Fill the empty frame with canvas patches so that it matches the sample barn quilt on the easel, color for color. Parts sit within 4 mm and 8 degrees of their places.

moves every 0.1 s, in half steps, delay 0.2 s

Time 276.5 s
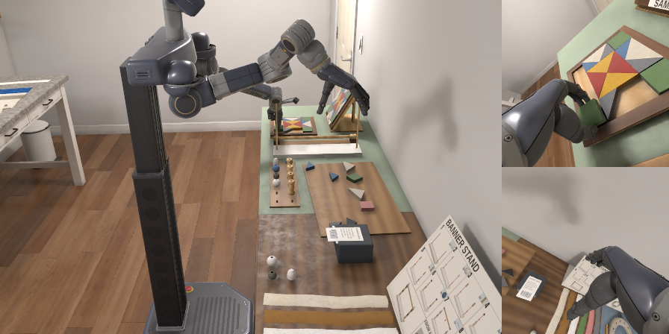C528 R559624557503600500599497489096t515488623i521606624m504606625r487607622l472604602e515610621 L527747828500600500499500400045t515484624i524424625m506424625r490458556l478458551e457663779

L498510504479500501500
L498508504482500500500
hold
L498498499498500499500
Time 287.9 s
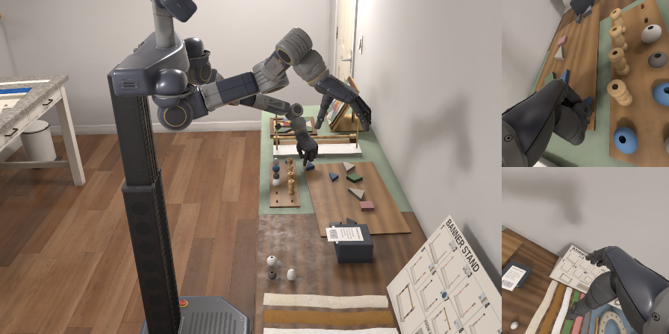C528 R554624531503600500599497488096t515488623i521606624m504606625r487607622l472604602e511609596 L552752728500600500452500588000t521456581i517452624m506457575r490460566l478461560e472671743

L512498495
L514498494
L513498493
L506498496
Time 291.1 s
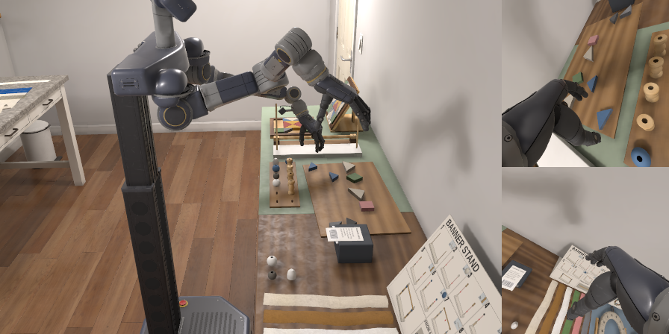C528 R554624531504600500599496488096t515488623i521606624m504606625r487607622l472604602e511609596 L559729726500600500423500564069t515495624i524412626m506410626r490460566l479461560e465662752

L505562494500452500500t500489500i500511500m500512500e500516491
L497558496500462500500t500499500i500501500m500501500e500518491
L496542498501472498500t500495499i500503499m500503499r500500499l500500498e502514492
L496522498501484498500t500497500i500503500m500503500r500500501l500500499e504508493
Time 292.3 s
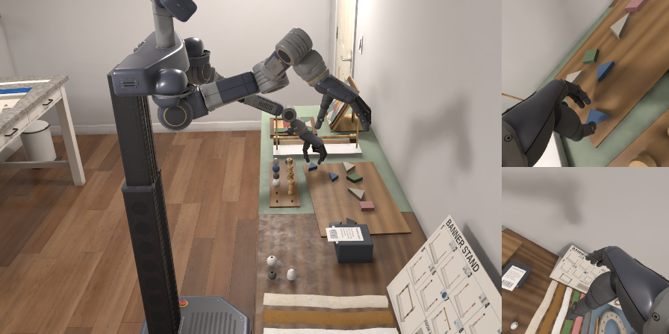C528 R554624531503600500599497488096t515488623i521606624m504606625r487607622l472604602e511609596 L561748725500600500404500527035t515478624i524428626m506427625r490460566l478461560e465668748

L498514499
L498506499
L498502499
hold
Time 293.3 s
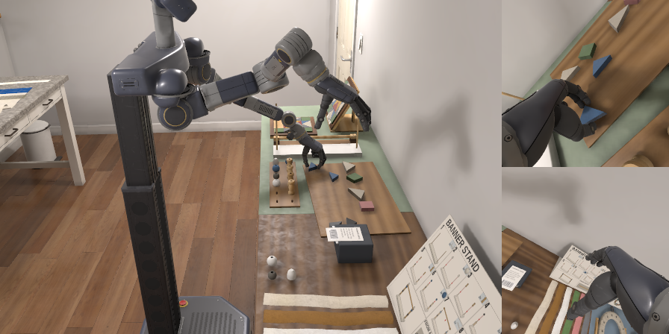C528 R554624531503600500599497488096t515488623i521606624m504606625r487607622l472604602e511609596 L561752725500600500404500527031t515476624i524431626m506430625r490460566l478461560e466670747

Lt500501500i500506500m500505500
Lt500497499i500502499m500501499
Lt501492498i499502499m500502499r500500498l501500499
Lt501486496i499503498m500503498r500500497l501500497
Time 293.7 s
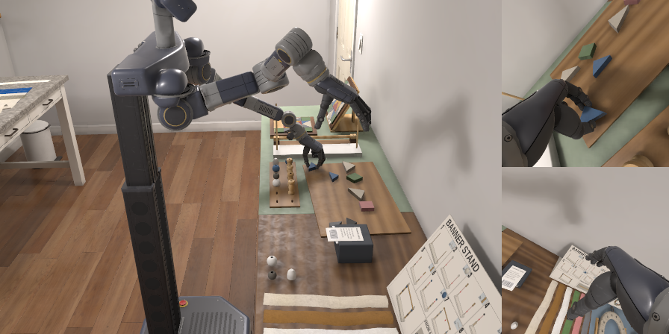C528 R554624531503600500599497488096t515488623i521606624m504606625r487607622l472604602e511609596 L561752725500600500404500527025t515476625i524436626m506435626r490460566l478461560e466670747

Lt501487497i499505498
Li499506498m500505498r500500497l501500497
Lt501490498m500506498r500500497l501500497
hold
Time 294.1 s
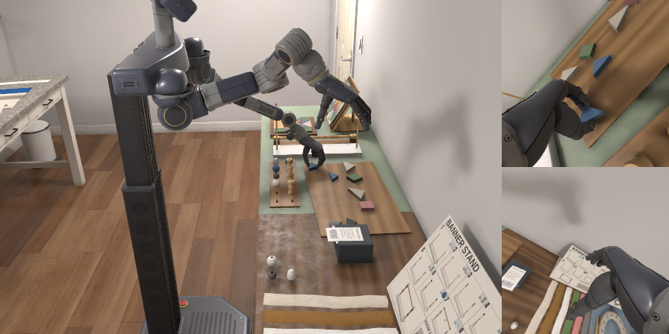C528 R554624531503600500599497488096t515488623i521606624m504606625r487607622l472604602e511609596 L561752725500600500404500527023t515472624i524435625m506433625r490460563l479461557e466670747

Lr500500497l500500498
L498486499l500500498
L498468499
L497446501500494500500r500499498l500499498e498468521
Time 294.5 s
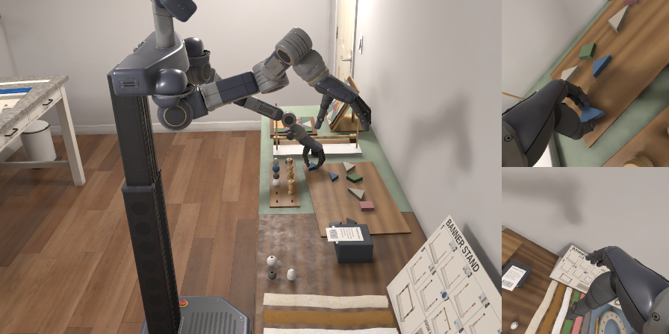C528 R554624531503600500599497488096t515488623i521606624m504606625r487607622l472604602e511609596 L561751725500600500404500527023t515473624i524435625m506434625r490460560l479461554e465669747

L495424504500486500500
L493410519500478500500
L489404539500474500500r499499499l500499499
L485414546499476502500e478458525
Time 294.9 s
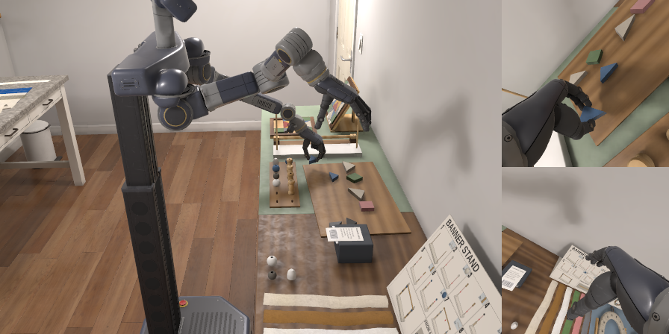C528 R554624531503600500599497488096t515488623i521606624m504606625r487607622l472604602e511609596 L561741725500600500402500522023t515473624i524435625m506434625r490460558l479460552e464664751

L488434541499480502500e486462520
L491458527500488500500r500498499l500499500
L495482511
hold
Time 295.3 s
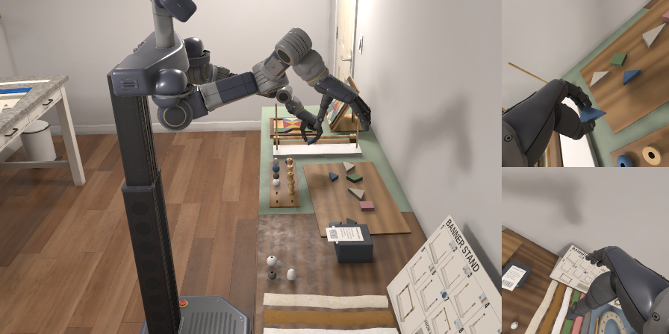C528 R554624531503600500599497488096t515488623i521606624m504606625r487607622l472604602e511609596 L558721735500600500400500503023t515473624i524435625m506434625r490459557l478459551e457654757

L499498497502500501500
L499498497
L498498499500500500500
hold
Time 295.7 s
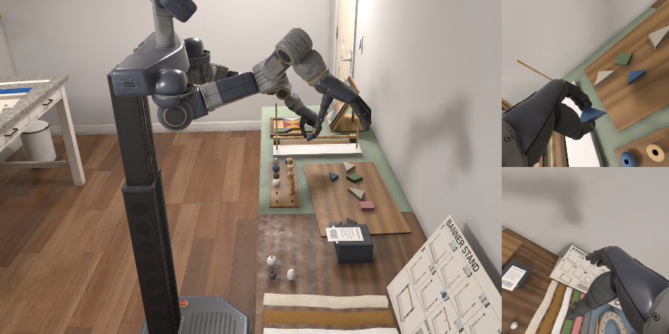C528 R554624531503600500599497488096t515488623i521606624m504606625r487607622l472604602e511609596 L558720736500600500400500502023t515473624i524435625m506434625r490457556l478458551e457654757

hold
B500502500
B501510500
B501521500
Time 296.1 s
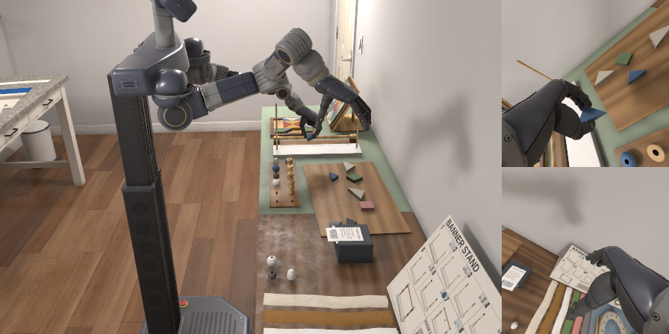C528 R554624531503600500599497488096t515488623i521606624m504606625r487607622l472604602e511609596 L558720736500600500400500502023t515473624i524435625m506434625r490457556l478458551e457654758

B502532500
B502541500
B503548501
L497502505 B503553501
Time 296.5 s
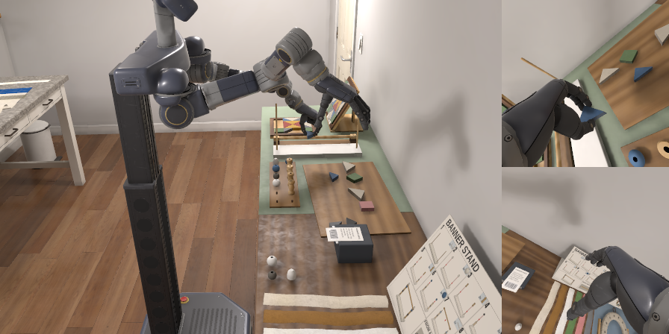C528 R555625540503600500599497488096t515488623i521606624m504606625r487607622l472604602e512609609 L559720746500600501400500502023t515473624i524435625m506434625r490457556l478458551e459654771

B503555500
B503554500
B503550501
B503545501
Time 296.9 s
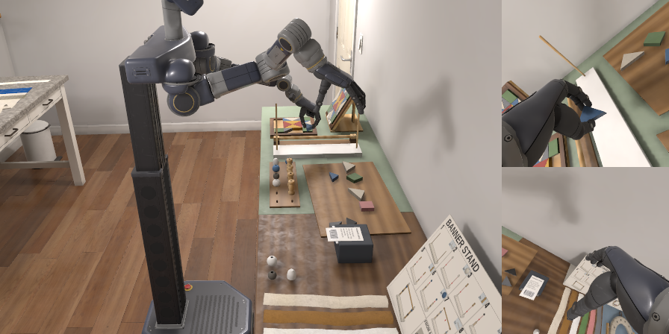C528 R557624566503600499599497488096t515488623i521606624m504606625r487607622l472604602e514609633 L561721771500600500400500502023t515473624i524435625m506434625r490457556l478458551e460654795

B502539500
B502530500
B501519500
B500508500
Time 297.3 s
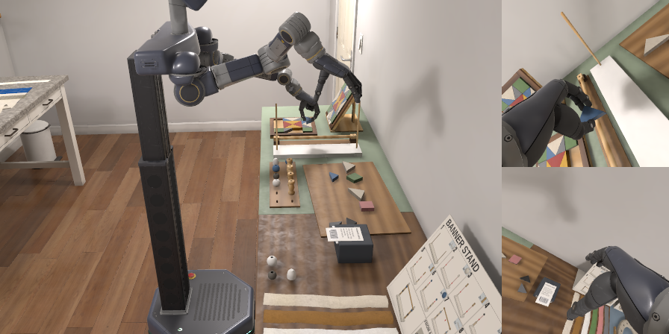C528 R559624586503600499599497488096t515488623i521606624m504606625r487607622l472604602e516609650 L563721791500600500400500501023t515473624i524435625m506434625r490457556l478458551e462654812

hold
hold
hold
hold
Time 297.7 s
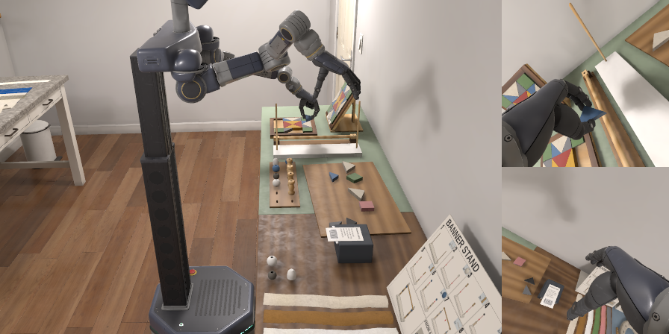C528 R559624588503600500599497488096t515488623i521606624m504606625r487607622l472604602e516609652 L563720793500600500400500502023t515473624i524435625m506434625r490457556l478458551e462654814

hold
hold
hold
hold
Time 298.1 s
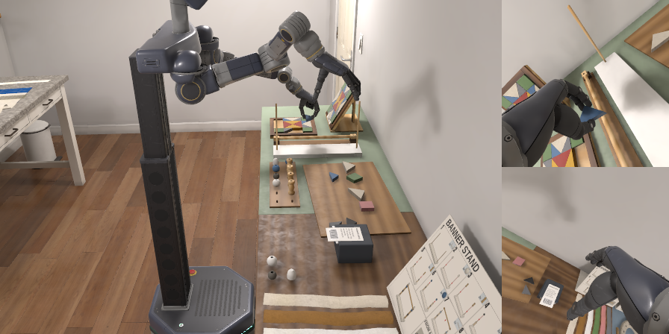C528 R559624589503600500599497488096t515488623i521606624m504606625r487607622l472604602e516609653 L563720794500600500400500501023t515473624i524435625m506434625r490457556l478458551e462654814

hold
R497500496 L493508519500488500500
L485520546500474500500
L481528567500462500500
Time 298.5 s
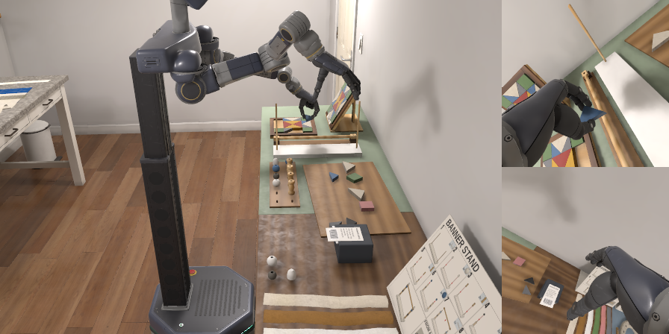C528 R559624588503600500599497488096t515488623i521606624m504606625r487607622l472604602e516609653 L563721794500600500400500500023t515473624i524435625m506434625r490457556l478458551e461655814

L478532579501454498500
L478536583501452498500e487526491
L478536583500452500500e497524489
L478540579502452501500e503528486
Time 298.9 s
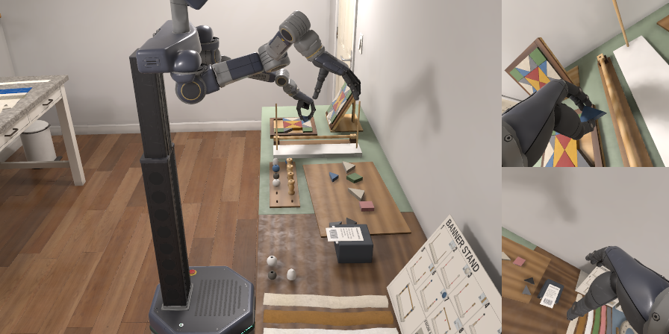C528 R559624589503600500599497488096t515488623i521606624m504606625r487607622l472604602e516610653 L559728810500600500405500470023t515473624i524435625m506434625r490457556l478458551e456660813

L480546570502452501500e509530482
L487550543500462500500e517530480
L494548515501474498500e519528481
L497528501503488499500e514518487
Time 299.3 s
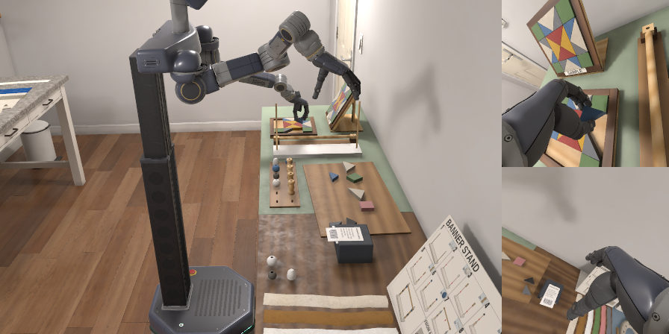C528 R559624589503600500599497488096t515488623i521606624m504606625r487607622l472604602e516609653 L555738826500600499422499438023t515473624i524435625m506434625r490457556l478458551e458667809

hold
hold
hold
hold
